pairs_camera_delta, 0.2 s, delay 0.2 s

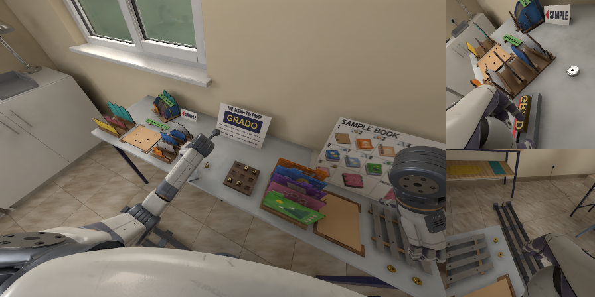R 467 195 384, 31 40 86, 34 80 -49, 96, tips 15 -12 123, 21 106 124, 4 106 125, -13 107 122, -28 104 102. L -147 44 749, 1 60 80, 77 51 -38, 17, tips 15 -24 124, 15 -69 125, 6 -43 74, -10 -40 66, -21 -39 60. Base. Head 10 50. Camera 1427, 0 -64 -77

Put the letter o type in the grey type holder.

L: position x=+8 y=+1 z=-1 rotation rx=-5.1 ry=+6.2 rz=+15.6 thumb thumb_x=+0 thumb_y=+0 thumb_z=+0 index index_x=+0 index_y=+1 index_z=+0 middle middle_x=+0 middle_y=+0 middle_z=+0 ring ring_x=+0 ring_y=+0 ring_z=+0 little little_x=+0 little_y=+0 little_z=+0 | base forward=+0 left=+0 turn_left=+0.0 | head pan=-0.1 tilt=+0.0
